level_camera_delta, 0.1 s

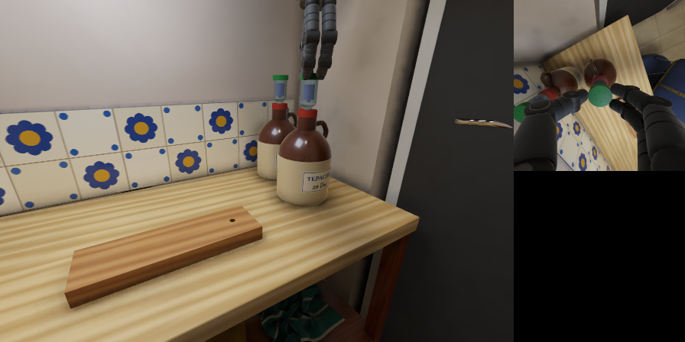R 114 -21 537, 0 100 0, 0 0 -100, 36, tips 0 -30 177, 15 28 178, -15 29 178. Base. Head 23 21. Camera 277, 0 36 93, 100 0 0

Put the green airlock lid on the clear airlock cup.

R500500500500500500505t500498500i500503500m500503500 B500500500 E500500
